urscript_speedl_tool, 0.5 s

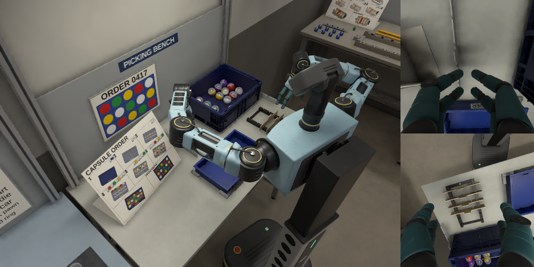R 443 921 1114, 0 100 0, -83 0 -55, 112, tips 19 -66 131, 19 66 131, -19 66 131, -19 -66 131. L -84 1031 1041, 1 100 -1, 70 0 72, 13, tips 19 14 131, 19 -14 131, -19 -14 131, -19 14 131. Base. Camera 1160, 0 72 69, 100 0 0

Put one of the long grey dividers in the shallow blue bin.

speedl(in_tool([0.000, 0.000, 0.000, 0.00, 0.00, 0.00]), a=5) # right
rq_move(0) # right
set_thumb([0.000, 0.000, 0.000]) # right
set_index([0.000, 0.000, 0.000]) # right
set_middle([0.000, 0.000, 0.000]) # right
set_ring([0.000, 0.000, 0.000]) # right
speedl(in_tool([0.054, -0.055, 0.070, 0.01, 0.00, -0.08]), a=5) # left
rq_move(226) # left
set_thumb([0.000, 0.000, 0.000]) # left
set_index([0.000, 0.000, 0.000]) # left
set_middle([0.000, 0.000, 0.000]) # left
set_ring([0.000, 0.000, 0.000]) # left
set_base([0.000, 0.000, 0.000])
